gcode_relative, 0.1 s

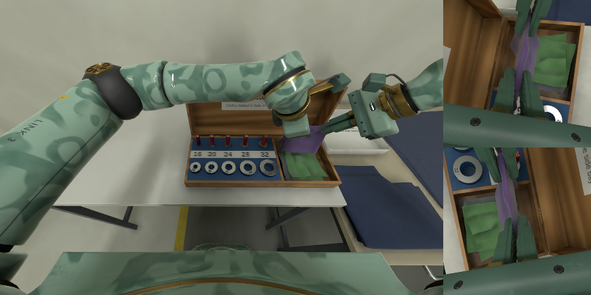R 430 -289 176, 26 46 -85, 96 -1 29, 4. L 429 -216 177, 25 -55 -80, -95 1 -30, 9. Base. Head 0 54. Camera 148 0 479, 58 0 -81, 0 -100 0

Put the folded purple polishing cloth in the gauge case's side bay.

T1 G91 G1 X4.4 Y-6.4 Z-0.1 A0.0 B-0.9 C0.1 S5.6
T2 G91 G1 X3.4 Y-6.0 Z-0.9 A-0.1 B-0.9 C-0.3 S7.6
